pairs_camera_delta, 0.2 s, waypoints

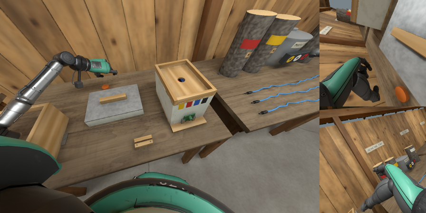R 387 -159 241, -61 -47 64, 68 -72 13, 96, tips 15 -12 123, 21 106 124, 4 106 125, -13 107 122, -28 104 102. L -304 -184 630, -15 6 99, -96 23 -16, 32, tips 15 -15 114, 15 -81 116, 6 -43 73, -10 -40 65, -21 -39 58. Base. Head 10 47. Camera 495, -1 -62 -78

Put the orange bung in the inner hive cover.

R: position x=+0 y=+0 z=+0 rotation rx=+0.1 ry=+0.0 rz=+0.0 | L: position x=-43 y=+10 z=+34 rotation rx=-0.7 ry=+0.1 rz=+0.1 grip=+8 thumb thumb_x=+1 thumb_y=+6 thumb_z=+3 index index_x=+0 index_y=-4 index_z=+2 middle middle_x=+0 middle_y=+0 middle_z=+1 ring ring_x=+0 ring_y=+0 ring_z=+2 little little_x=+0 little_y=+0 little_z=+2 | base forward=+0 left=+0 turn_left=+0.0
